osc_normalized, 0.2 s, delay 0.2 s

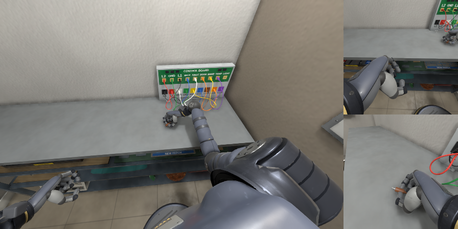R 529 -290 7, -13 56 -82, 98 22 0, 1, tips 18 34 106, 18 56 108, 6 44 64, -10 41 58, -21 41 52. L 412 182 89, -10 -57 -82, -98 18 0, 13, tips 17 -27 107, 17 -67 107, 7 -44 74, -10 -40 66, -22 -39 60. Base. Head -34 46. Camera 117 -45 605, 57 -39 -72, -56 -83 0

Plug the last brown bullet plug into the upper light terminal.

[0.005, -0.065, 0.070, 0.000, 0.000, 0.000, 1.00, 0.000, 0.000, 0.000, 0.000, 0.000, 0.000, 0.000, 0.000, 0.000, -0.001, 0.007, -0.007, 0.000, 0.000, 0.000, 0.000, 0.000, 0.000, 0.000, 0.000, 0.000, 0.72, 0.000, 0.000, 0.000, 0.000, 0.000, 0.000, 0.000, 0.000, 0.000, 0.000, 0.000, 0.000, 0.000, 0.000, 0.000, 0.000, 0.000, 0.000, 0.000, 0.000]
